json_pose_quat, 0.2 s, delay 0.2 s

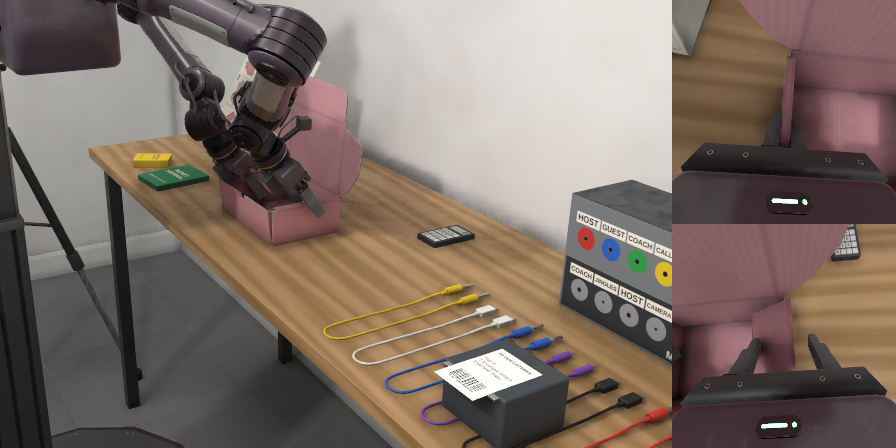R 463 -144 872, 58 1 -82, 0 -100 -2, 68. L 466 77 828, 56 0 -83, 0 -100 0, 9. Base. Camera -318 -1491 1446, 50 79 -37, 85 -53 1
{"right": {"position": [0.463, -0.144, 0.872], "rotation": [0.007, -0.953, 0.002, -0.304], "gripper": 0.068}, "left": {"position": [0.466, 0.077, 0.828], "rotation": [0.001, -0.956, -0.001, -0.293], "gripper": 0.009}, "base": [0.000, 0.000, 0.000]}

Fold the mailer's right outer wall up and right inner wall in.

{"right": {"position": [0.464, -0.144, 0.840], "rotation": [-0.002, -0.953, 0.004, -0.302], "gripper": 0.029}, "left": {"position": [0.466, 0.078, 0.820], "rotation": [0.003, -0.951, -0.003, -0.309], "gripper": 0.001}}
